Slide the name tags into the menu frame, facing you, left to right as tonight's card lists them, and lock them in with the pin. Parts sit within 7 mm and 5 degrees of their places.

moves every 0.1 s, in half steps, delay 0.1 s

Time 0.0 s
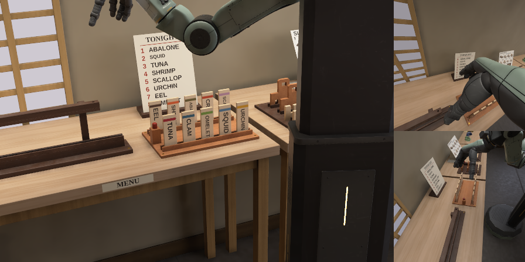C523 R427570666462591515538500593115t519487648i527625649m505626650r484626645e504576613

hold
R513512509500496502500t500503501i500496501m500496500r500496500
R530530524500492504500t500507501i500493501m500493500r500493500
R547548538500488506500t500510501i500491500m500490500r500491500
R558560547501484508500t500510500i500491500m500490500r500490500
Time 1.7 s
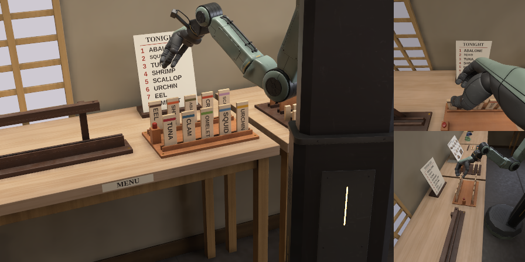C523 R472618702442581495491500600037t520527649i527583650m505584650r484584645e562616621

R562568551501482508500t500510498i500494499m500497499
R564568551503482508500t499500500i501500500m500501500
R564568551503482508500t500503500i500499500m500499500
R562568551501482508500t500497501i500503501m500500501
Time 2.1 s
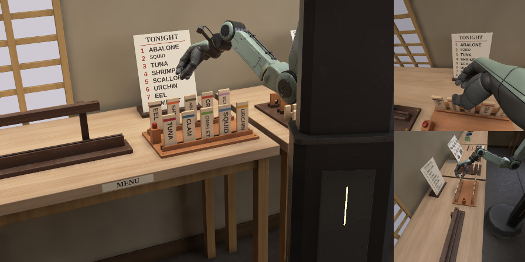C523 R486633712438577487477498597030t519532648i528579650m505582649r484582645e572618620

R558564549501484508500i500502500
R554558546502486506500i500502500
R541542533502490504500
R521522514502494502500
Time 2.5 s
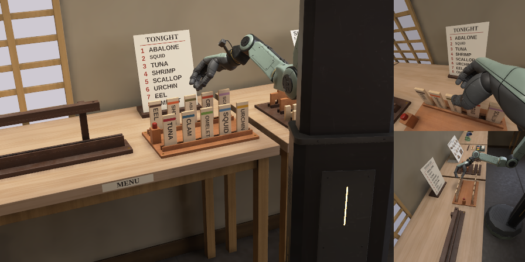C523 R498647723436574480465495594032t519531649i527582650m505582650r484582645e576617626

R506508503
hold
hold
hold
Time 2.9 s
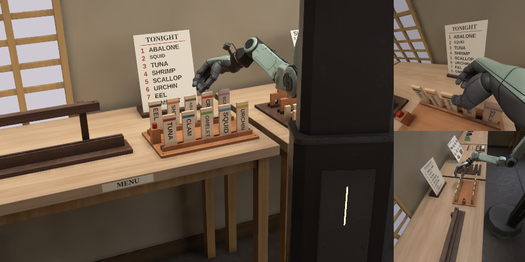C523 R500648724436574479463494593032t519530649i527582650m505582650r484582645e577616628

hold
hold
R485520491t500504500i500497500m500496500r500496500
R468542483t500505500i500495500m500494500r500495500
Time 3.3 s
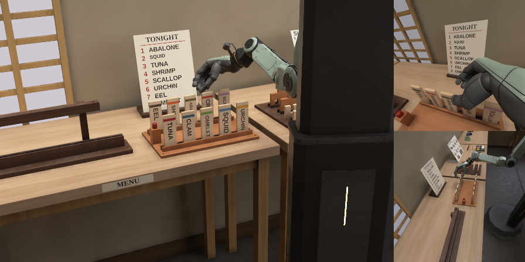C523 R499649724436574479464494593032t519531649i527582650m505581650r484582645e577616627

R466554481t500505500m500494500r500495500
R473554486t500505500i500495500m500494500r500495500
R483550491t500504500i500495500m500494500r500495500
R492540495t500504500i500495500m500494500r500495500
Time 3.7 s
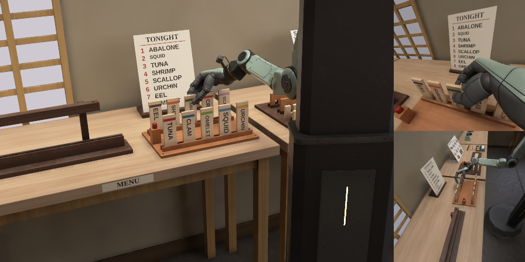C523 R492661720436574479463495593018t520537649i527575650m505573650r484575646e576617626

R496522498t500505500i500495500m500494500r500495500
Rt500505500i500495500m500494500r500495500
R500500500t500505500i500495500m500494500r500495500
Rt500500499i500495500m500499499r500495500
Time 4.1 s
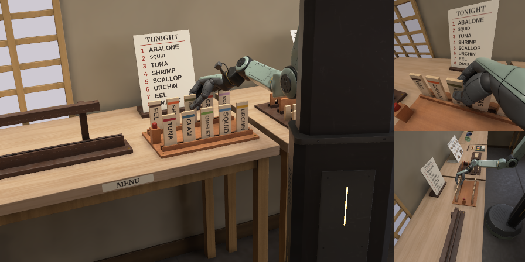C523 R492665720436574479463494593007t520542649i527569650m505567651r484569646e575617626

Rt500502500i500498500m500497499r500494500
Rt501510497i500496498m500496498r500494500
R500494500t501518495i499493497m500494498
R500468500t502523492i499490496m501493497
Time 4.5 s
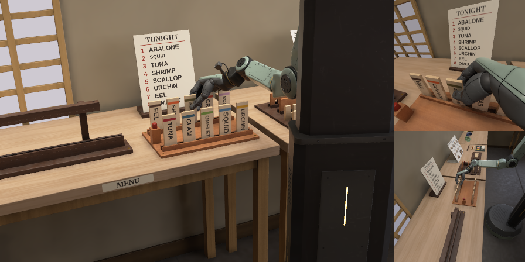C523 R492665720436574479463494593005t520542649i527567650m505565651r484562646e575617626

R500436500i499489496m501492496
R500408500m501491496r500499500
R500394498
R500390500
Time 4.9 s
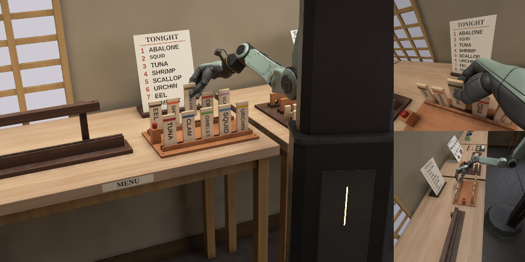C523 R492649720436574480464494593003t520544649i527567650m506566651r484560646e575617625

R494394498
R470418482
R441448463
R420476448
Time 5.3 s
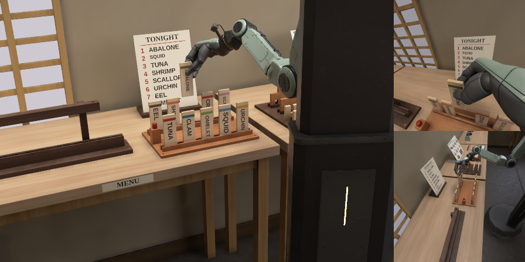C523 R488629717436574480464494593003t520544649i527567650m506566651r484560646e574616627

R409494441
R407502439
R409500439
R409500439
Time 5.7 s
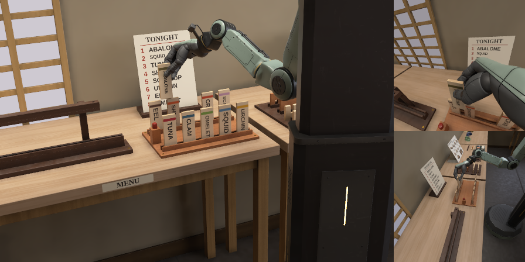C523 R468628704436574479464495593003t520544649i527567650m506566651r484560646e568616624

R407500439
R407500441
R409502441
R409508441t500520493i500488495
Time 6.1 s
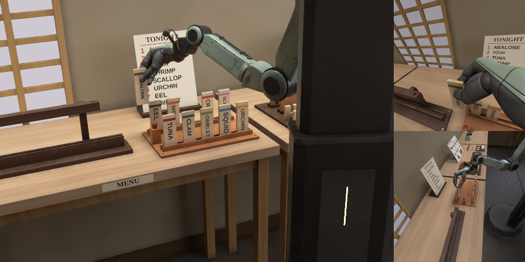C523 R447628691436574479464494593003t520544649i527567650m506566651r484560646e560615621

R413516443
R428544452
R445574466
R468590483
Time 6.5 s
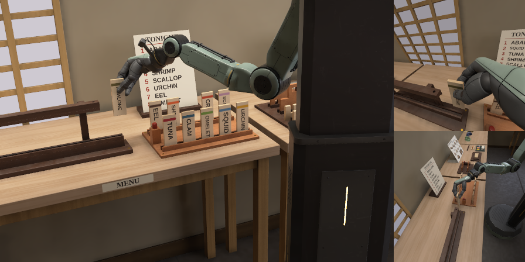C523 R429635679436574479463495593003t520544649i527567650m506566651r484560646e552613619

R485586493
R498558498
R502526500
R502508502
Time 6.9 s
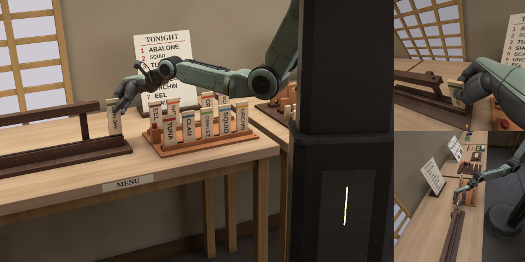C523 R426650678436574479463495593003t520544649i527567650m506566651r484560646e550612618

hold
hold
hold
hold
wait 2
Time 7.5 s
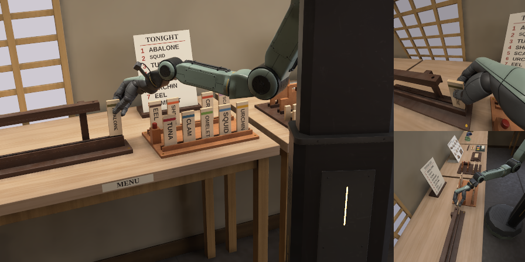C523 R426651678436574479464494593003t520544649i527567650m506566651r484560646e550612618

R498498496504498500500
R496498494508496497500
R498504496
R500510500502500500500
R500516500
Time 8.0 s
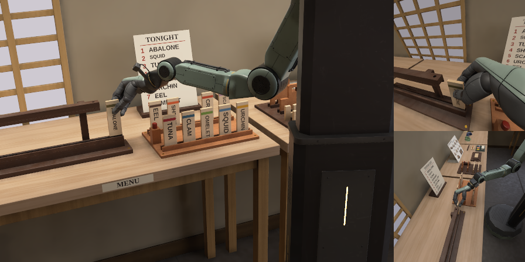C523 R425651677437575481462492592003t520544649i527567650m506566651r484560646e550612618

R496518498
R492512497
R485506493
R475502490
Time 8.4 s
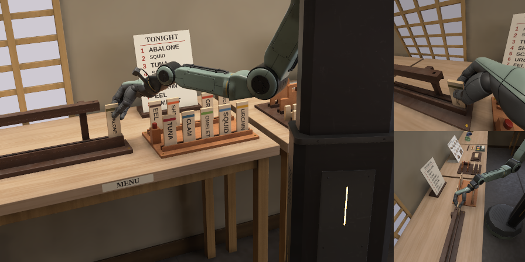C523 R425654677437575481462491592003t520544649i527567650m506566651r484560646e549612618

R467500487
R465500485
R465498487500500502500
R469500488
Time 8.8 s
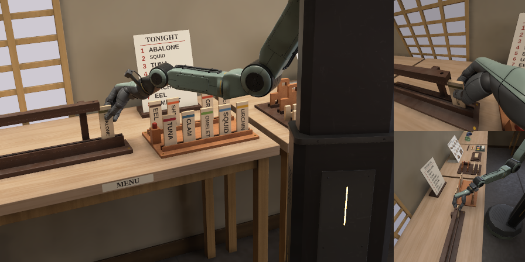C523 R418654674437575481462491592003t520544649i527567650m506566651r484560646e544609618

R473498490
R485498493
Rm500490495
hold
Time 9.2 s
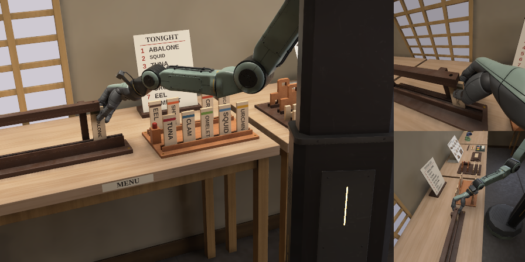C523 R412654672436575481462491592003t520544649i527567650m506566651r484560646e540607619

hold
R500500500t500515495i500491497m500493497
R498502498t500505499i500497499m500498499
R498500498t500499500i500501500m501500500
